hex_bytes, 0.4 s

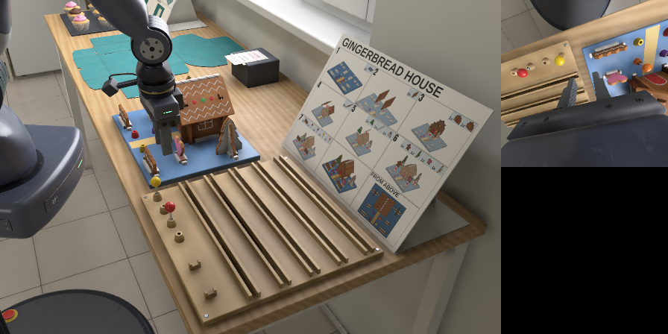R -173 517 839, 0 100 7, -44 -6 89, 32. Base. Camera 620, 0 57 83, 100 -1 0

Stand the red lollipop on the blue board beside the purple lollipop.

92B3A685F89283E7FEB4E800800800
